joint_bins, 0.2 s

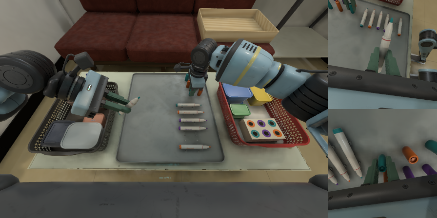R joints 122 25 -83 79 76 -89 -37, 663 -140 31, -1 -1 -100, 100 1 -1, 18. L joints 114 62 -66 129 105 -55 -30, 485 115 179, 2 -74 -67, -100 -2 0, 15. Torso joints 27. Base. Head 0 60. Camera 310 0 468, 50 0 -87, 0 -100 0

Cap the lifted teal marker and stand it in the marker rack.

128 128 128 128 128 128 128 0 128 128 128 128 128 128 128 0 128 128 128 128 128 128
